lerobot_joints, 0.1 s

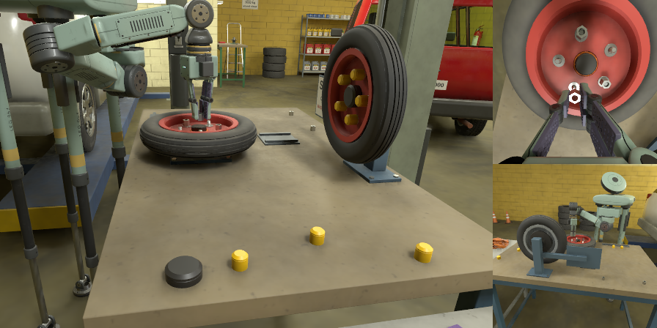R joints 99 107 -67 116 -64 102 -110, 539 -230 137, 0 0 -100, 72 69 1, 16. Torso joints 618. Base. Camera 781 -1169 357, -11 93 -35, 99 13 3
{"j1.pos": 98.8, "j2.pos": 106.7, "j3.pos": -67.0, "j4.pos": 116.3, "j5.pos": -64.2, "j6.pos": 101.8, "j7.pos": -109.8, "grip.pos": 14, "t1.pos": 618.4, "forward.pos": 0.0, "left.pos": 0.0, "turn_left.pos": 0.0}

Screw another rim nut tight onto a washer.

{"j1.pos": 99.1, "j2.pos": 105.1, "j3.pos": -68.7, "j4.pos": 117.9, "j5.pos": -66.2, "j6.pos": 100.6, "j7.pos": -114.6, "grip.pos": 9, "t1.pos": 618.9, "forward.pos": 0.0, "left.pos": -0.1, "turn_left.pos": 0.0}
